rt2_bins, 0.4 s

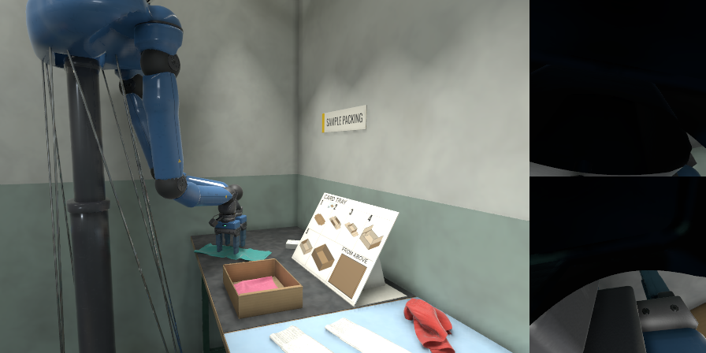R 369 -48 35, 0 0 -100, 59 -81 0, 66. L 440 23 34, 0 0 -100, -59 81 0, 65. Base. Camera -177 -1208 462, 53 84 -10, 85 -53 -1

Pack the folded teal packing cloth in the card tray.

0 127 133 121 128 128 128 77 132 123 120 128 128 128 78 128 128 128
